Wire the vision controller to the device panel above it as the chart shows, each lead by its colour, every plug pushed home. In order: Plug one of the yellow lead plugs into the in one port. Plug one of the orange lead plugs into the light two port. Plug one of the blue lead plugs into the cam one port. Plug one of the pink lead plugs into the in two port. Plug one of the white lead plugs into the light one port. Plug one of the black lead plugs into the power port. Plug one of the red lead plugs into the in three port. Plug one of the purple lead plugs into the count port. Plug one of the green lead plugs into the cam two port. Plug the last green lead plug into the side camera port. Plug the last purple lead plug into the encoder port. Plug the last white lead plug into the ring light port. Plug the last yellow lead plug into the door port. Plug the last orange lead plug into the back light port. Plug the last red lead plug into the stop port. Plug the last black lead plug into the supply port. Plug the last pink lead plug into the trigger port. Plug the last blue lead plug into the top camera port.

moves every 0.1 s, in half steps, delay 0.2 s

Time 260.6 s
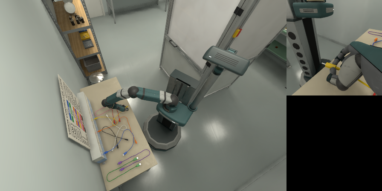C558 R462810412548575545571497429002t517534606i519557608m506545563e485717401

R544472523503510501500t501506497i501493496
R544470523503510501500t501505498i501494497
R546470523504512500500t501504499i501495497
R544472523504512500500t501503499
R543472522503512501500
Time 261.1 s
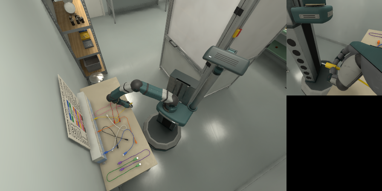C558 R474802418551575542563501423002t518535606i519557608m506545563e492703406

R543472522503512501500
R545470521504514500500
R543470522504514500500
R544472523503514501500
R544472523503514501500
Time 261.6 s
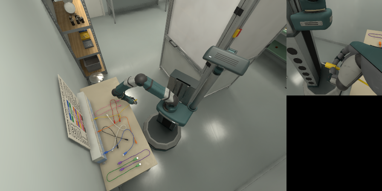C558 R486794424555574539554505416002t518534606i519557608m506545563e501692411

R542472520504514500500
R540474519504514500500
R530480516503512501500t501505498i501494497
R522486511502508499500t501504499i501495498
R510492504502504499500
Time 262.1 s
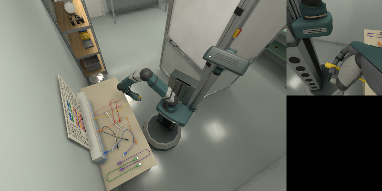C558 R497787430558574534542508410002t518534606i519557608m506545563e510684415

hold
Ri500495497
hold
hold
hold
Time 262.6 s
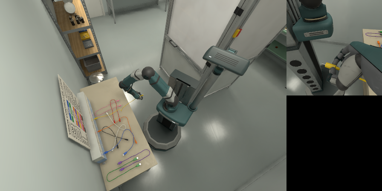C558 R499786431559574533540509409002t518534606i518557609m506545563e511683416

hold
hold
R499502492505502502500
R500504483512502504500
R498506473519504505500
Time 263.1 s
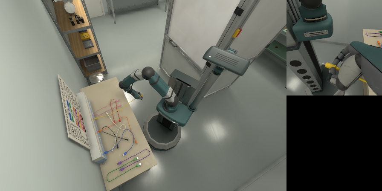C558 R499786430559573533540509409002t518534606i518557609m506545563e512683415

R497506467523506508500
R498508462525508509500
R497508460527510513500t501505498i501494497
R497508460525510514500t501506497i501493496
R496508463523510515500t502507497
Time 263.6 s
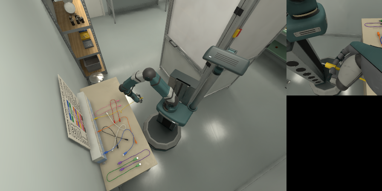C558 R498788422556569545534530411002t518534606i518557609m506545563e514679407

R496510463523512515500t502508496i502492495
R496510463521514515500t502509496i502491494
R496508463519514516500i502490494
R496510463517514517500
R491514462517514517500
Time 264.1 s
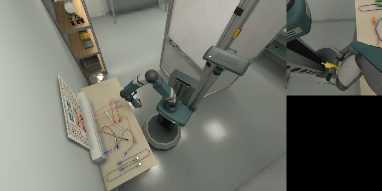C558 R497790411553566554519553417002t518535606i519557608m506545563e519675399

R486518460515514516500
R484520459514514514500
R484522461512516514500
R483522462512516514500
R482522460510516515500
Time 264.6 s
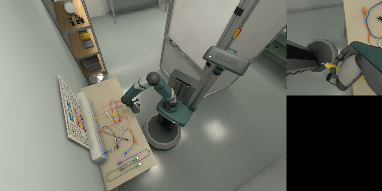C558 R494795399551564557500567425002t518535606i518557608m506545563e519674392

R482520460510518515500
R483520462509520516500
R483522462508520514500
R483522462506520515500
R483520462506518515500
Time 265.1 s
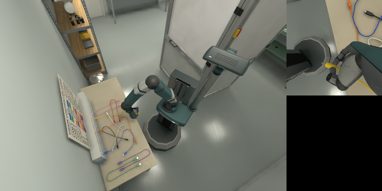C558 R489800387552566555478572434002t518535606i518557608m506545563e517676386

R484518465503518514500
R487514473503516512500t501508497i502492495
R491510482501512508500t501507497
R496506491t501503499i501495497
hold
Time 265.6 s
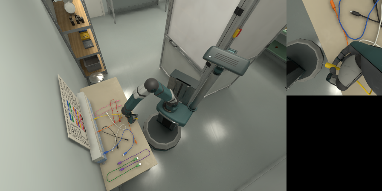C558 R485805377553570549460571442002t518535606i519557608m506545563e516677382

hold
hold
hold
R497502499500506504500
R494506496499512509500
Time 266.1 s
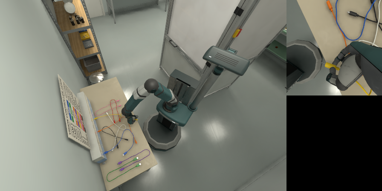C558 R485806376553570548459571443002t518534606i519557608m506545563e516677382

R491508493499518513500
R487510490498524518500
R487512490497528520500
R487514488496530521500
R487514488495530519500
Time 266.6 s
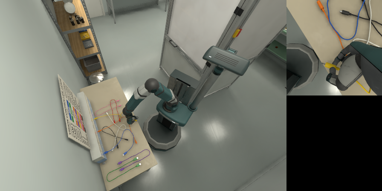C558 R482808374551576540442565450002t518534606i519557608m506545563e518676382

R487514488495528519500
R487514490493528520500
R489514489493528520500
R492516490493524516500
R493518494494518511500
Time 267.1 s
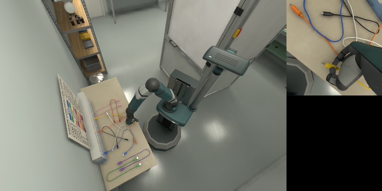C558 R479813370545587522420550466002t518534606i519557608m506545563e518676382

R497522497497510508500
R497522499498504505500
R499518498
R500512500
R500506500
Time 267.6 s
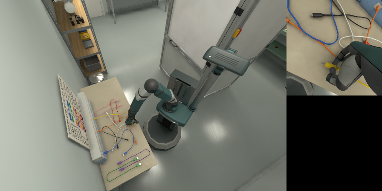C558 R477818369540591513413542474002t518534606i519557608m506545563e515678382

hold
hold
Ri500497498
Rt500501500i500499500
Rt500499500i500501500
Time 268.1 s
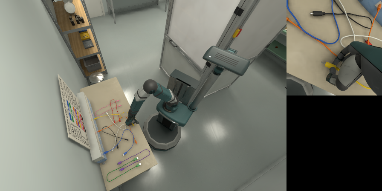C558 R477819369540591513413542474002t518534606i519557608m506545563e514678381

Rt500496501i500503500
Rt500494501i500505499
Rt499490500i499512499m500499505
Rt499493500m500500506
Rt499497499i499506500m500500506
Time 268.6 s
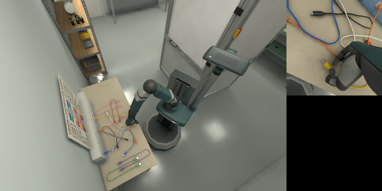C558 R477819369540591513413542474009t518529607i518561608m506545563e514679381

Ri499503500m500500506
Rm500499505
hold
R499500498
R499498498m500500501
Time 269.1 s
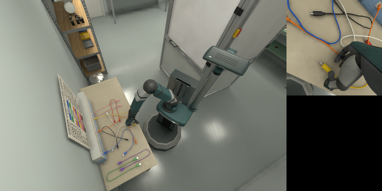C558 R477819369540591513413542474018t517524606i517570607m506544573e514678381

R500488500
R500476500i500500501
R500458500i500499500
R500446500i500499500
R500444500
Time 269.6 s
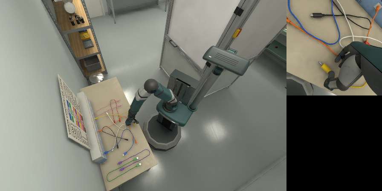C558 R477815369540591513413542474018t517524606i517571608m506544574e519675382

R500454500
R500474500
hold
hold
hold
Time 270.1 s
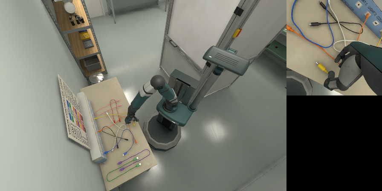C558 R477804369540591513413542474018t517524606i517570608m506544574e527670384

R507482506504492494500
R515462516506480489500
R526448526510466481500
R531444535511454474500
R535452540511444468500
